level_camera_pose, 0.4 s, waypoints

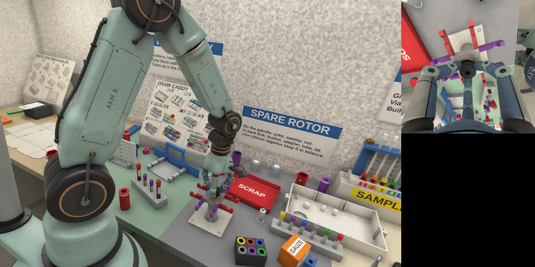R 87 492 581, 0 100 0, -96 0 -28, 27, tips 0 -23 147, 18 11 146, -17 10 146. Base. Camera 1474, 4 44 90, 100 -8 0
R522623395500600500404500472027t500500500i500500500m500500500 B500500500

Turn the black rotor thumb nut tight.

R522623395500600500407500537011t500508496i492495496m505497498
